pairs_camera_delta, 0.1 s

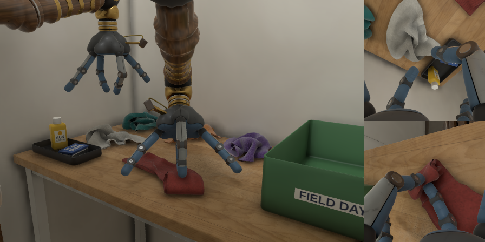R 0 123 726, 4 86 -51, -3 52 86, 3, tips 0 -13 179, 134 0 167, 0 10 177, -133 0 168. L -231 -108 997, 0 97 25, 69 18 -70, 41, tips 0 30 179, 146 0 158, 0 -30 179, -144 0 160. Base. Camera 339, 0 -97 -25

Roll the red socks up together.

R: position x=+0 y=-1 z=+0 rotation rx=-0.1 ry=+0.0 rz=+0.0 grip=+18 thumb thumb_x=+0 thumb_y=-8 thumb_z=+0 index index_x=+12 index_y=+0 index_z=-9 middle middle_x=-1 middle_y=+11 middle_z=+2 ring ring_x=-12 ring_y=+0 ring_z=-10 | L: position x=+0 y=+0 z=+0 grip=-1 thumb thumb_x=+0 thumb_y=+0 thumb_z=+0 index index_x=+0 index_y=+0 index_z=+0 middle middle_x=+0 middle_y=+0 middle_z=+0 ring ring_x=-3 ring_y=+0 ring_z=-3 | base forward=+0 left=+0 turn_left=+0.0
